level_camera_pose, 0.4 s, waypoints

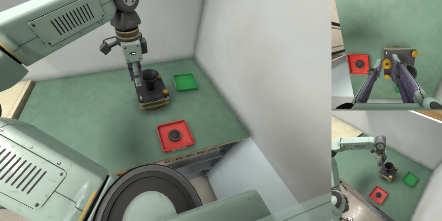R -105 316 396, 0 100 0, -30 0 95, 24. Base. Head -15 52. Camera 519, 0 79 62, 100 0 0
R474579349500600500470500595024 B500500500 E500500

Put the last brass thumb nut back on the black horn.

R474581349500600500470500595015
